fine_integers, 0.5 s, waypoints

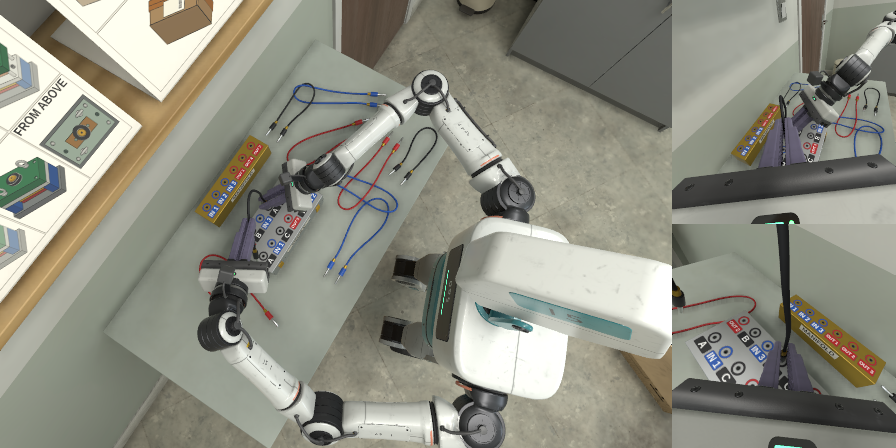R 638 -144 112, 67 27 -69, 38 -93 0, 12. L 611 -43 287, 18 -85 -50, -98 -20 0, 5. Base. Camera 372 87 1085, 6 -22 -97, -97 -23 0
63757,-14449,11215,-27040,-5326,-11669,1176,61055,-4287,28680,17707,-14426,10198,507,0,0,0

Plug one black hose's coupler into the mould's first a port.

63514,-14839,6444,-27517,-5273,-10745,0,61189,-4278,28594,17710,-14411,10185,1,-1,4,4
